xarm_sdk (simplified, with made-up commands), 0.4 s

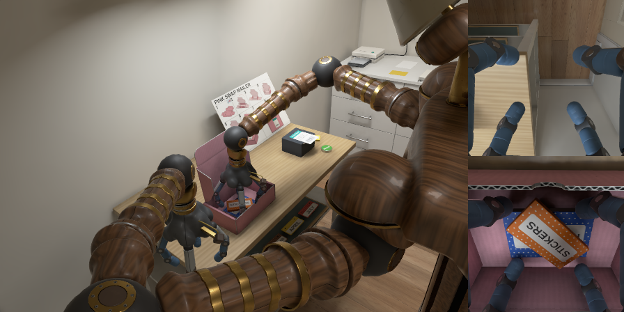R 644 -11 835, 4 0 -100, 69 73 2, 117, tips 0 -64 179, 60 0 179, 1 72 179, -58 0 179. L 473 352 978, 0 0 -100, -70 71 0, 93, tips 0 56 179, 56 0 179, 0 -56 179, -56 0 179. Base. Camera -57 696 1683, 60 -59 -54, -75 -66 -10
right.set_servo_cartesian([644.2, -11.1, 835.4, 178.7, 1.6, 136.7])
right.set_gripper_position(509)
right.move_thumb(0.0, -64.4, 178.5)
right.move_index(59.9, -0.4, 178.9)
right.move_middle(0.5, 72.1, 178.6)
right.move_ring(-58.0, 0.1, 179.1)
left.set_servo_cartesian([472.6, 352.0, 977.7, 179.9, -0.1, -135.3])
left.set_gripper_position(404)
left.move_thumb(0.0, 56.0, 179.1)
left.move_index(55.8, 0.1, 178.9)
left.move_middle(-0.3, -56.4, 179.2)
left.move_ring(-55.6, 0.1, 178.7)
base.move(0.0, 0.0, 0.0)

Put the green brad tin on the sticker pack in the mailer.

right.set_servo_cartesian([641.6, -11.1, 861.4, 177.7, 2.0, 136.6])
right.set_gripper_position(470)
right.move_thumb(0.0, -61.6, 178.5)
right.move_index(60.9, -0.4, 178.8)
right.move_middle(0.4, 65.5, 178.6)
right.move_ring(-61.6, 0.1, 178.9)
left.set_servo_cartesian([472.6, 352.2, 977.6, 179.9, 0.0, -135.3])
left.set_gripper_position(403)
left.move_index(55.9, 0.2, 178.8)
left.move_middle(-0.4, -56.3, 179.6)
left.move_ring(-55.7, 0.2, 178.6)
base.move(-0.1, 0.0, 0.0)
